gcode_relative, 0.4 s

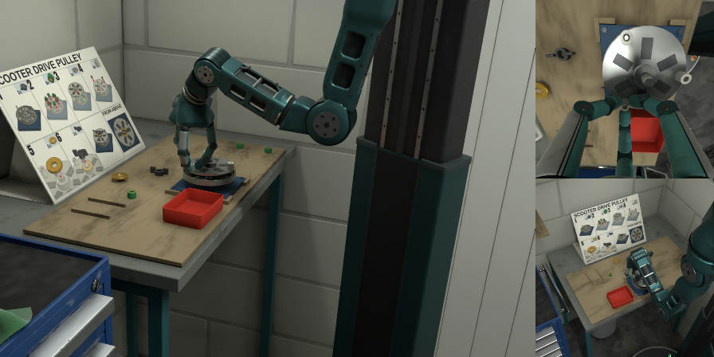R 231 -343 85, 0 0 -100, 0 100 0, 13, tips 0 -13 153, 13 8 152, -13 8 152. Base. Camera 1057 730 594, -66 -66 -37, -72 69 6

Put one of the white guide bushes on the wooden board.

G91 G1 X-0.1 Y-0.1 Z8.3 A0.0 B0.0 C0.0 S0.0
M100 (thumb) 0.0 8.4 -5.0
M100 (index) -12.3 -6.7 -6.7
M100 (middle) 12.2 -7.6 -6.6
